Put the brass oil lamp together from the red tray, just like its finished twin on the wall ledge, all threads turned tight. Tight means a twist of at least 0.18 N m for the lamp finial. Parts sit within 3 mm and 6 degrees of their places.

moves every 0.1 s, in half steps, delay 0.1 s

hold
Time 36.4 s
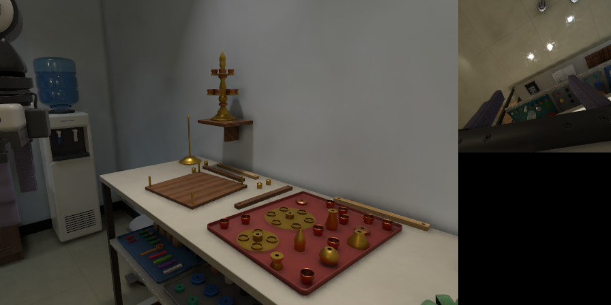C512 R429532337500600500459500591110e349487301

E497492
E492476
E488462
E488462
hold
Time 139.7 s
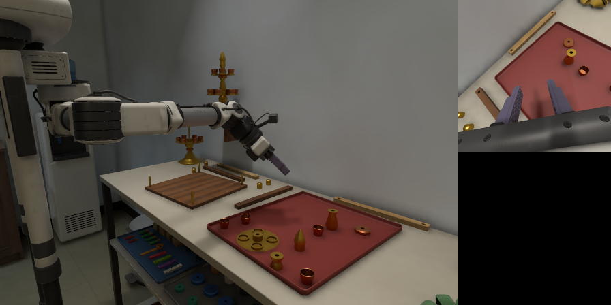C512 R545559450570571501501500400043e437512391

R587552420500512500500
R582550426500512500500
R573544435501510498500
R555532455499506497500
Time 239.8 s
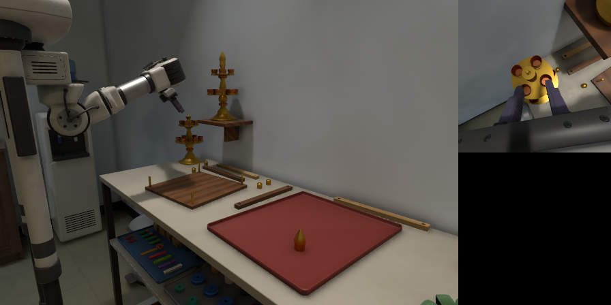C512 R441524604552583522540500408037e449481510

R541518393495514509500e550496413
R553530383497516510500e553506399
R556534378496516511500e551512391
R557534376496516511500e544514387
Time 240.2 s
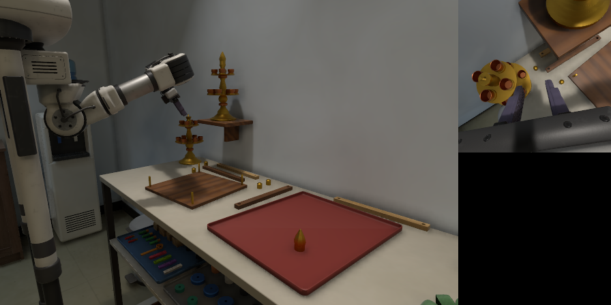C512 R451528581548586516530501405037e459481490

R557532376496516511500e536516385
R559532377496516511500e528522383
R558528379496516511500e518522380
R557526376496514511500e510526378
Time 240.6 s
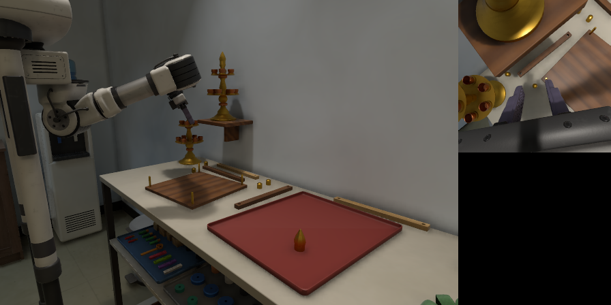C512 R463535555543590509519501402037e466485465

R557524376497514510500e501524375
R557522376497516510500e491522376
R556520378499516511500e482526380
R556518378499516511500e474528383
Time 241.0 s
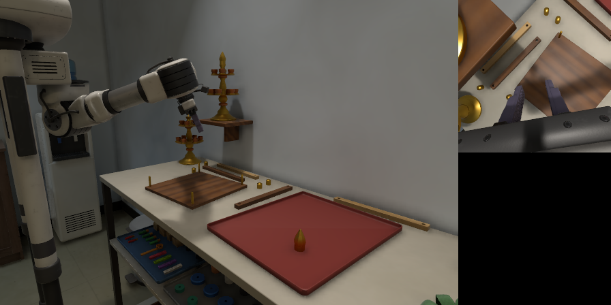C512 R474539529536593504509500400037e464490439

R556518378499516511500e466530388
R554516377499516511503e460530395
R556516378499516511500e455528404
R556516378499516511500e451526411
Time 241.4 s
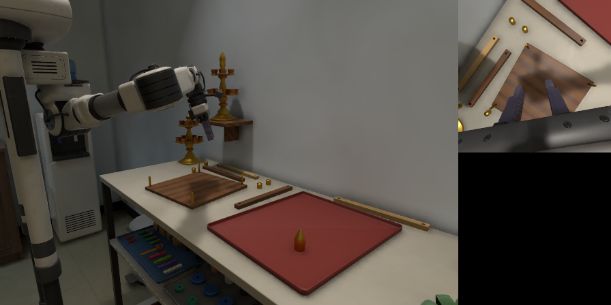C512 R486542504529596500497500400039e456497416

R555518380499516511500e451526423
R555520380499514511500e451524432
R555524380501514510500e450524438
R555526380501516510500
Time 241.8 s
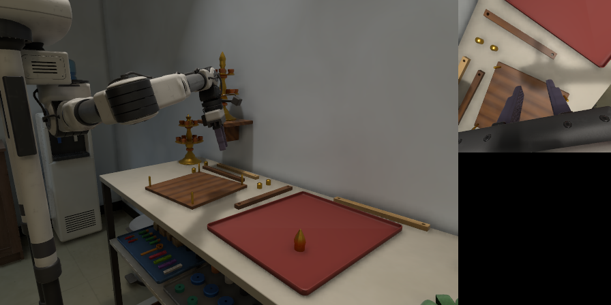C512 R497547478521598497487500401040e445502400

R554530381501516510500
R553534383501514510500e465524465
R552538385501514510500e472522473
R552542385501514510500e480522482
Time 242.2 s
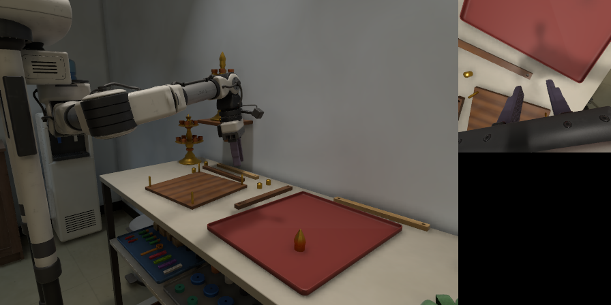C512 R508554453513599497476500403040e438508392

R553546388502516508500e485526485
R552550389502516508500e490526492
R551552391501514507500e499526497
R548556392502512508500e507528504
